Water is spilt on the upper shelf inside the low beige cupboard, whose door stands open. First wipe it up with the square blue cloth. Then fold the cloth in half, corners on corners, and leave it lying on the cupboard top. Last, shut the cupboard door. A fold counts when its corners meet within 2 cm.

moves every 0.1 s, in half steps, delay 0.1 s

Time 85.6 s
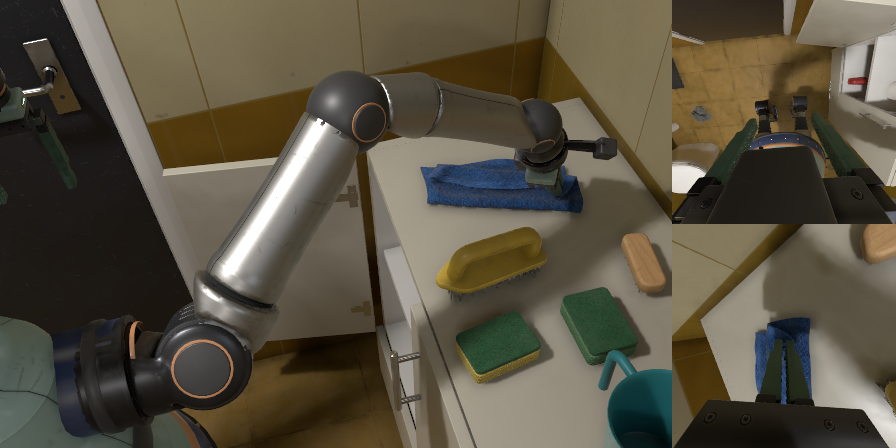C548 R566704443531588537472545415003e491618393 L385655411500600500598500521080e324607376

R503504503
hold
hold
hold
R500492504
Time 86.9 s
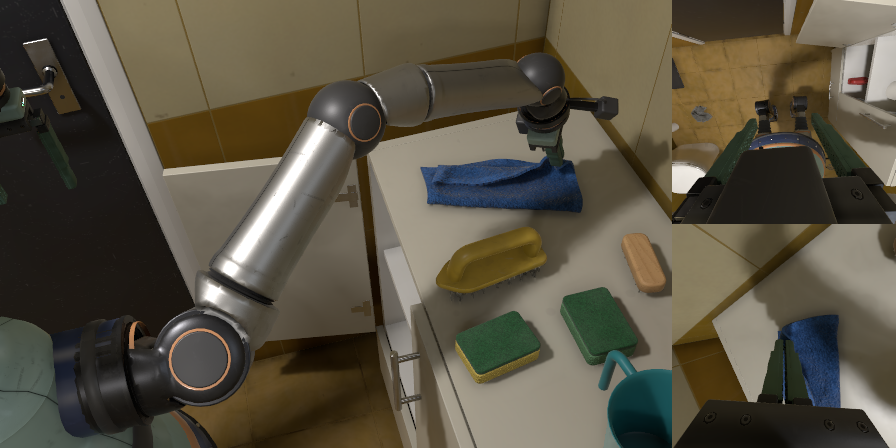C548 R567699454529591529468538413002e490629401 L385655411500600500598500521080e324607376

R504510523497502503500
R502504512
R500500504500500500500
hold
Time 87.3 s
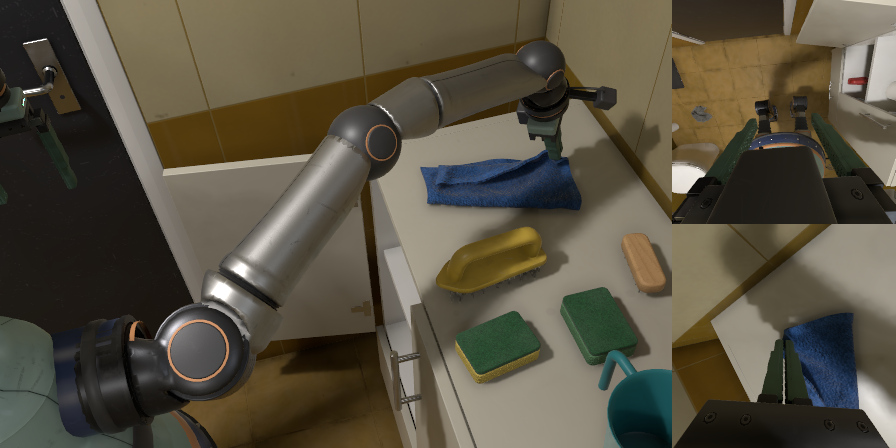C548 R568701460527593526466535413002e494638403 L385655411500600500598500521080e324607376

hold
R501508498
R500518494
R501522487
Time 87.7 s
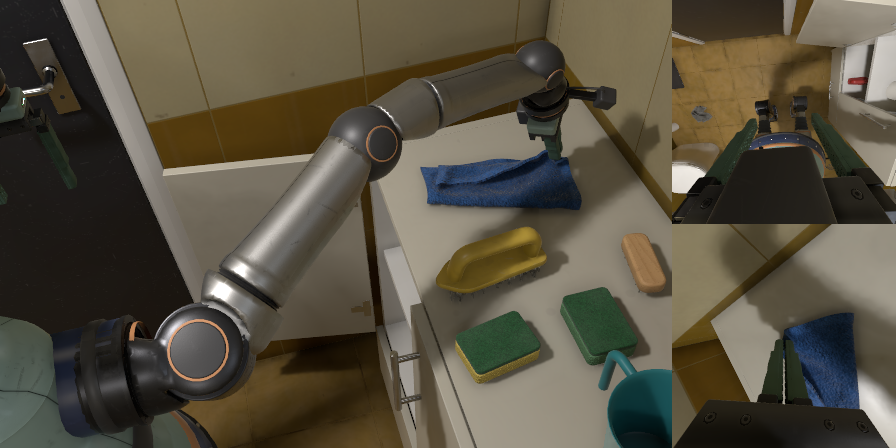C548 R568702459527593526466535413002e494639403 L385655411500600500598500521080e324607376

R498518482
R497512481
R498506484
R499502491
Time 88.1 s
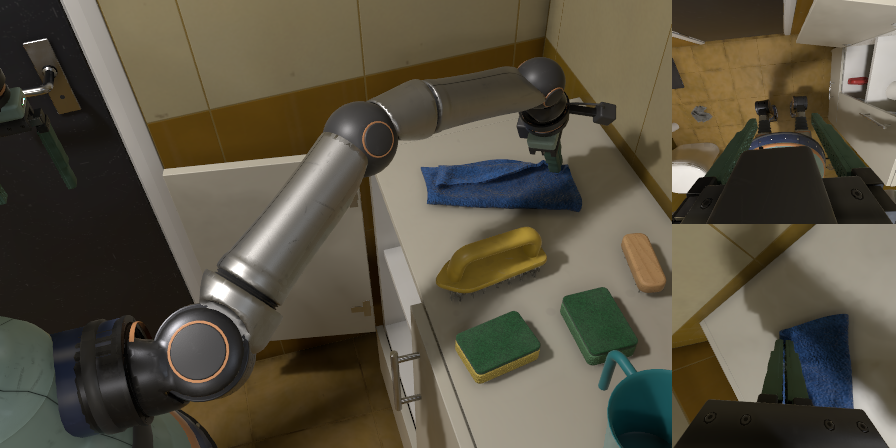C548 R568706456527593526466535413002e493636403 L385655411500600500598500521080e324607376

hold
hold
R502500501500500500510
R503500503500500500512
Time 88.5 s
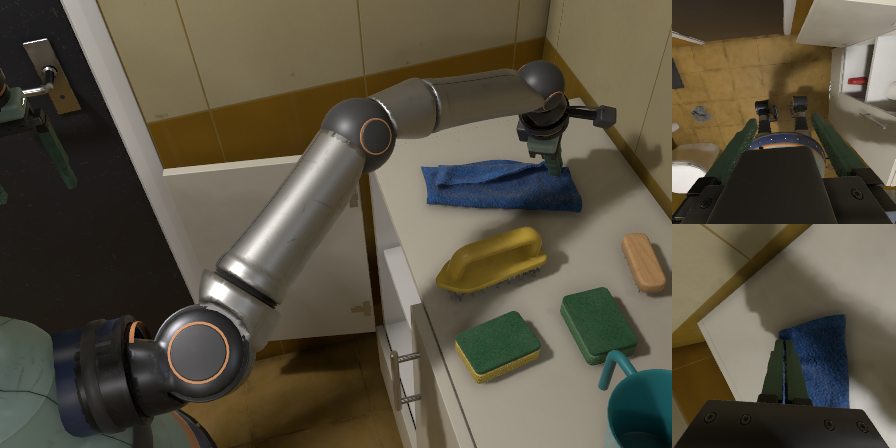C548 R568706455527593526466535412002e492635403 L385655411500600500598500521080e324607376

R502498507
R502496512500500500510
R502496512
R501496513501500498504
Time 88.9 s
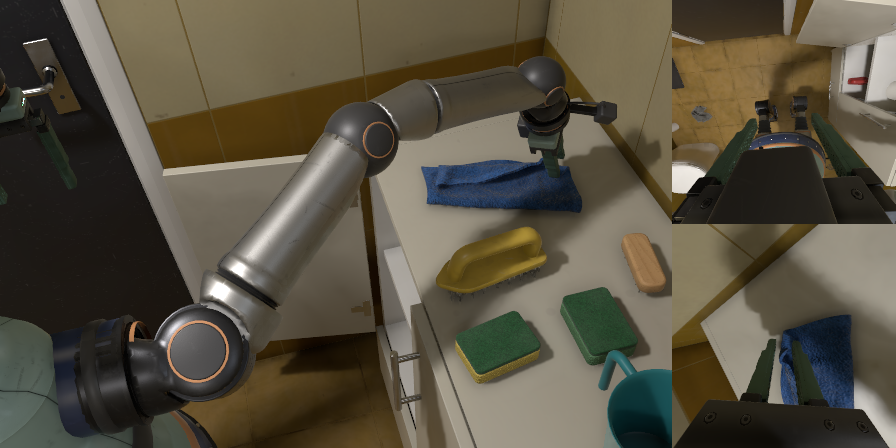C548 R569705457527593526466535412024e493637403 L385655411500600500598500521080e324607376

R500492522503500497500
R497486529506500496500
R490476526
R477464519502500501500
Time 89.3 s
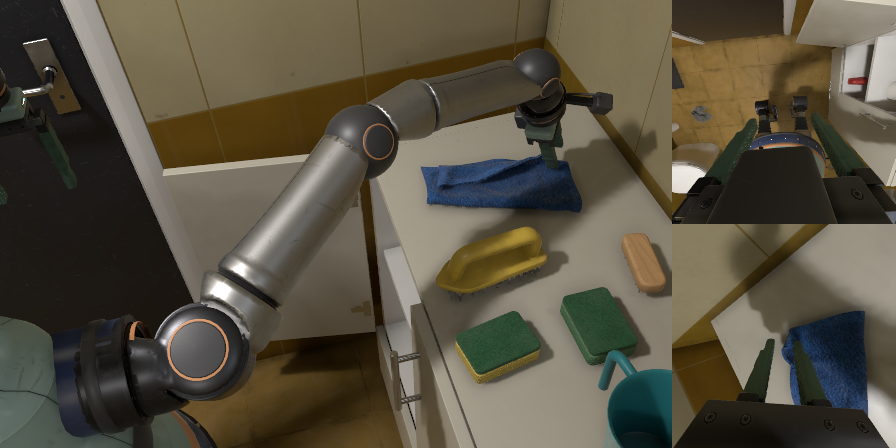C548 R568703462529591529467538413027e493638404 L385655411500600500598500521080e324607376

R465456508495500507500
R452452496489500513503
R437454490485498516500
R425458483482498519504
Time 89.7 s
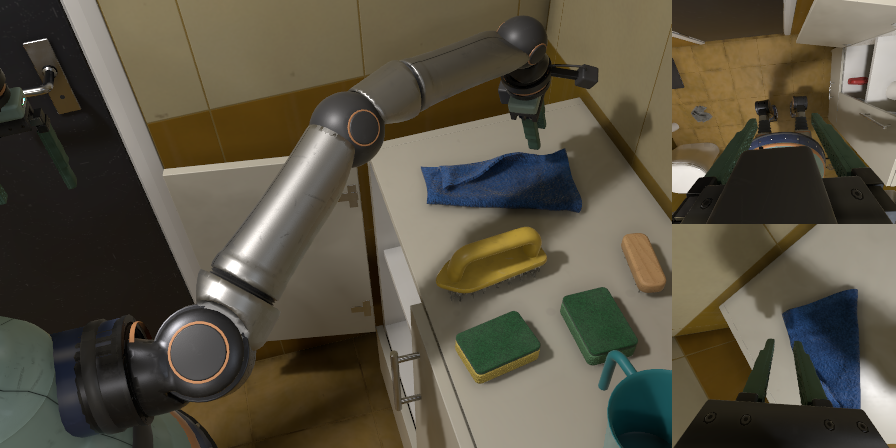C548 R559693463524594524465531412030e489634405 L385655411500600500598501521080e324607376

R416458479480500522500
R420462479480500522500
R431468483482500519500e490484498
R453478488487500512500
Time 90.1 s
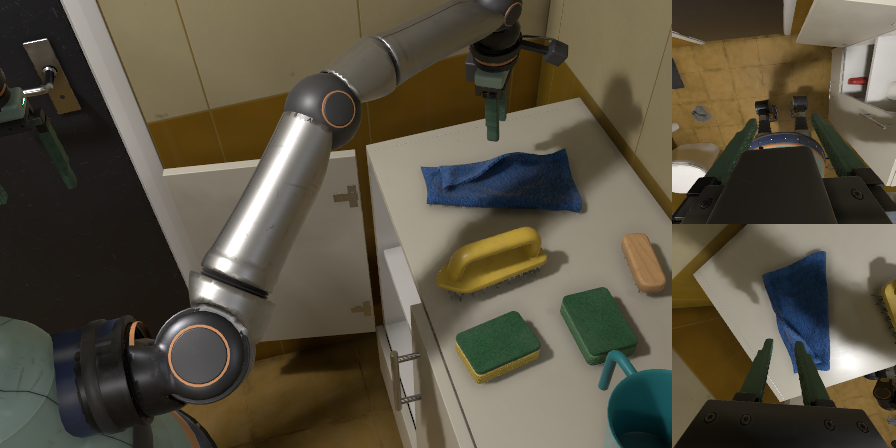C548 R542684458509599510462513409031e483627406 L385655411500600500598500521080e324607376

R477490493
R494498498499498504500
R500500500
hold
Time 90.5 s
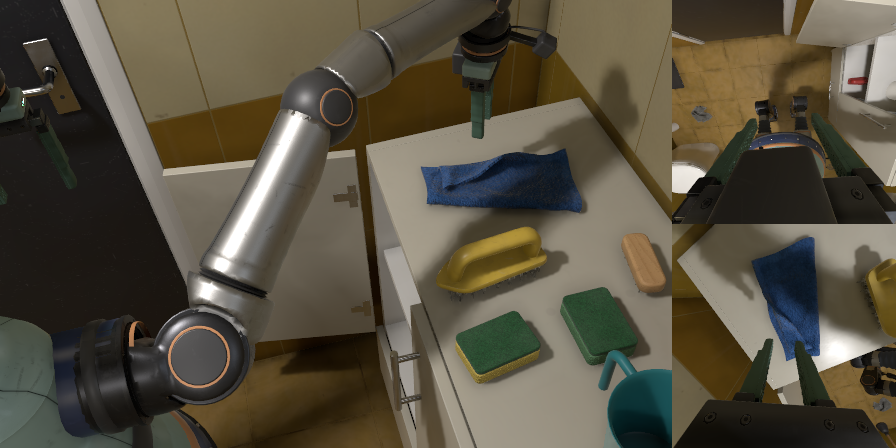C548 R538682457504600506461507408031e482626405 L385655411500600500598500521080e324607376

R500502500500500500495
R502510494501496498500
R507518488501490496490
R513528479504484495500
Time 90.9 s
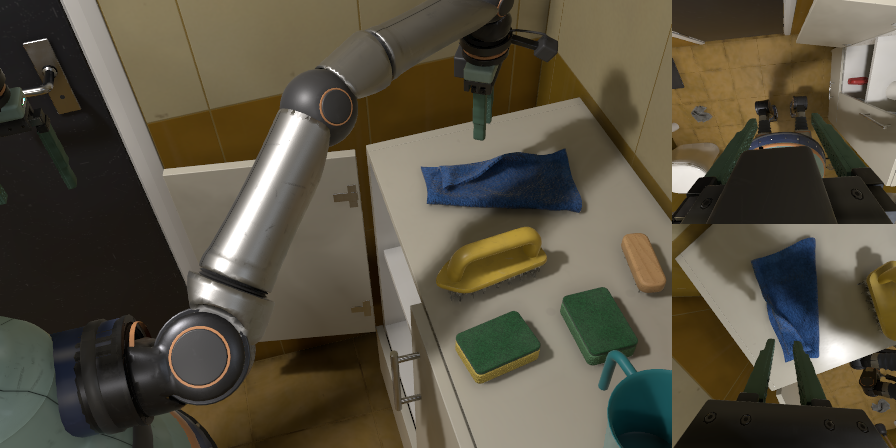C548 R538684456505600506464508407022e482626405 L385655411500600500598500521080e324607376

R517536472504482495490
R518540471502480494500
R517540472502478494492
R513542477502482494500
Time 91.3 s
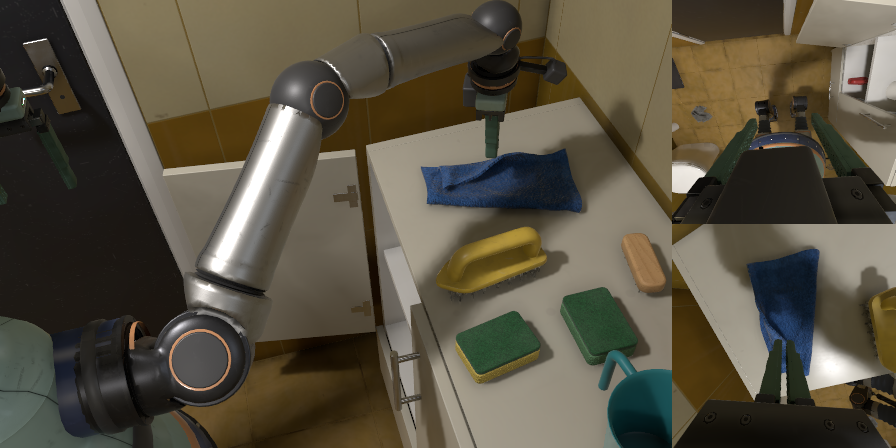C548 R541690451507599509476510404005e480622404 L385655411500600500598500521080e324607376

R510544485501486496500
R502544494501492498500
R495546502
R484532517
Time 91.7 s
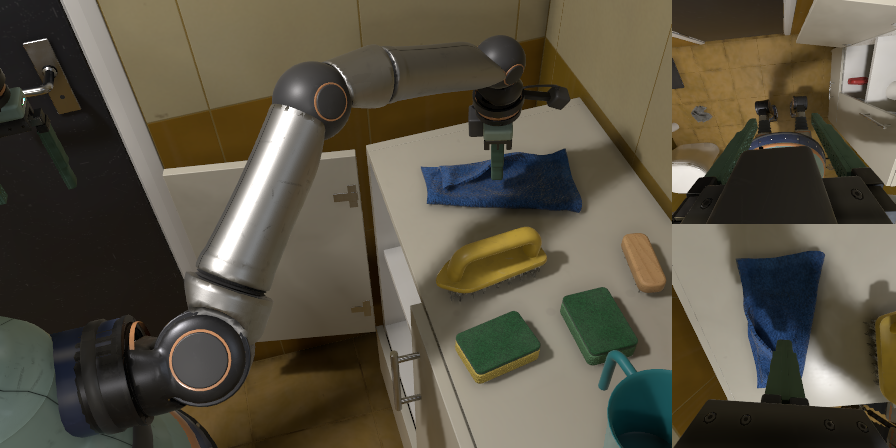C548 R543701448508599511487512402000e481622404 L385655411500600500598500521080e324607376

R478518528
R475508535
R473506536
R468500537499500502500
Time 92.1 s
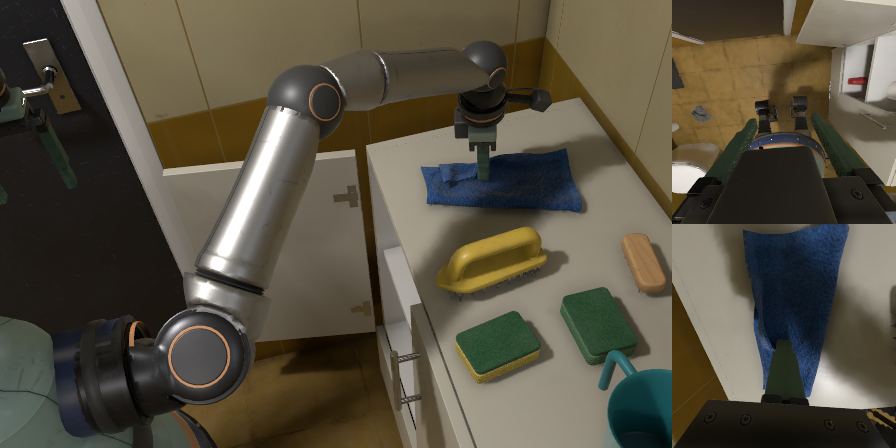C548 R538705454508599511487512402000e478625407 L385655411500600500598500521080e324607376

R466498536496500505500
R466498536493500506500
R466496536493500508500
R466492536493500506500
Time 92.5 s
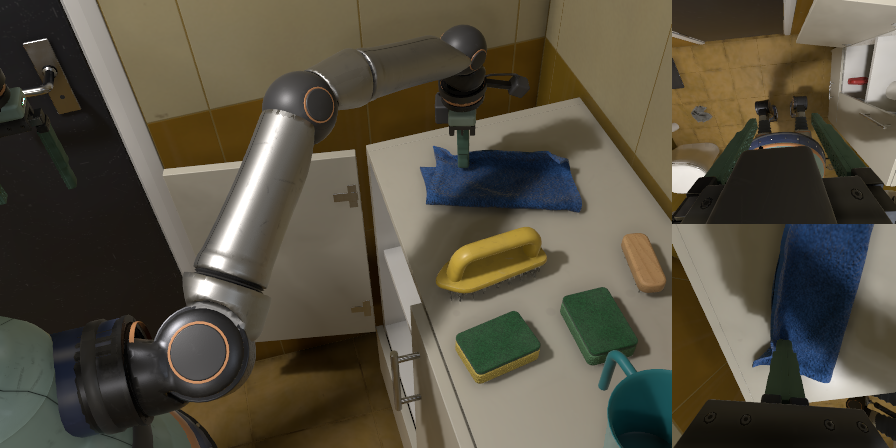C548 R531705462505600508486508401000e476629410 L385655411500600500598500521080e324607376

R471484534496502505500
R484468524502508501500
R501452513507516498500
R517434500510524497500
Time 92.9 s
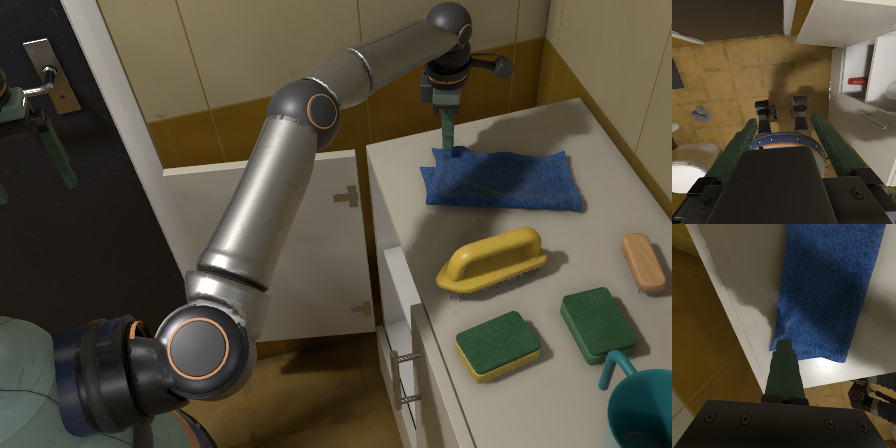C548 R526700469504600506482507402000e476634412 L385655411500600500598500521080e324607376

R532430489508528497500
R533444487507524498500
R525460491505518498500
R512478496503510499500
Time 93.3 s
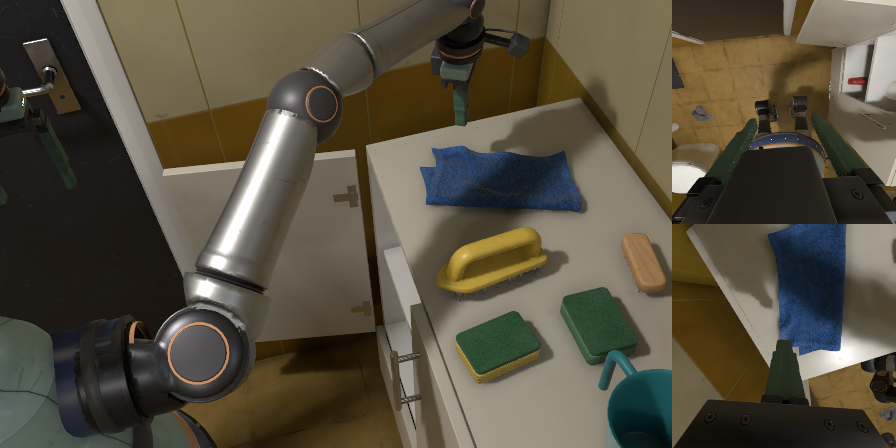C548 R532686467507599511464513408000e478628409 L385655411500600500598500521080e324607376

hold
hold
hold
R502502494500508500510
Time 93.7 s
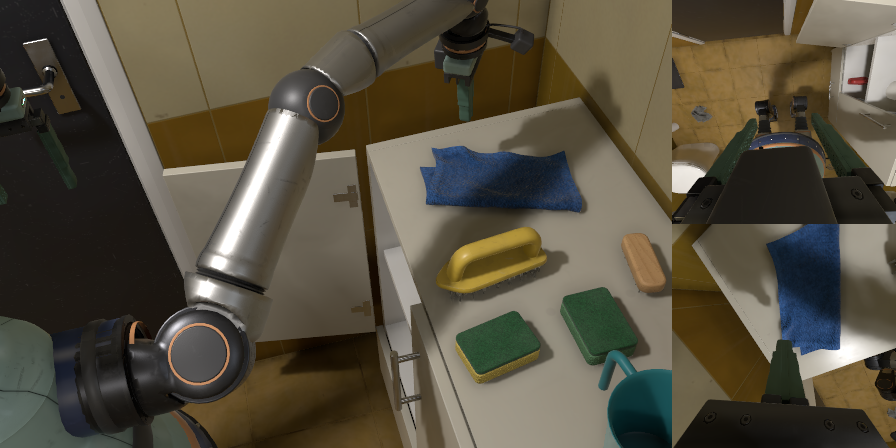C548 R533685467508599512462514409000e478628408 L385655411500600500598500521080e324607376

R506506491499516502514
R507508488499526504500
R509510484498532506511
R509510482498534506500
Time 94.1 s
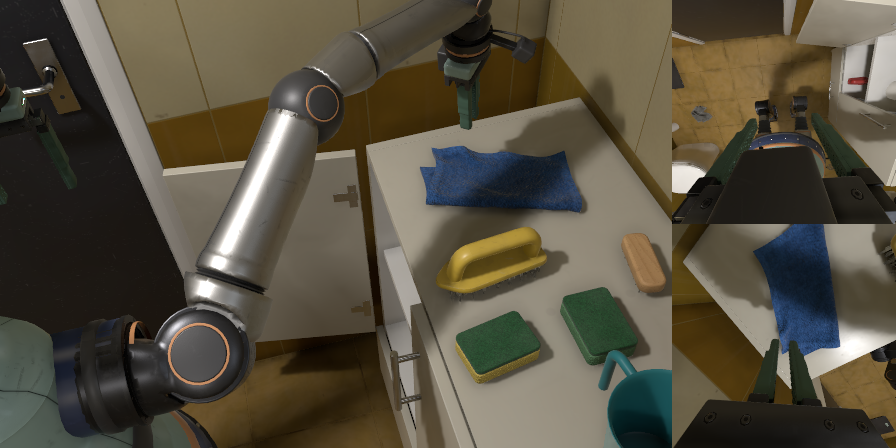C548 R534686464508599510448513415018e478628409 L385655411500600500598500521080e324607376

R511510483499536504510
R511510483497536503500
R509510482496536505510
R509510482498536506500
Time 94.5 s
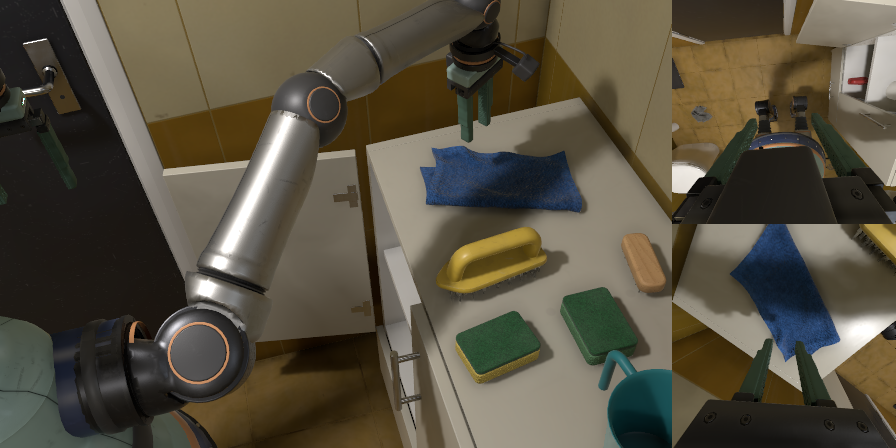C548 R536688461507600506427509432037e479629409 L385655411500600500598500521080e324607376

R509510482498536506509
R509510482498534506500
R509510482499534504510
R509510482499534504500
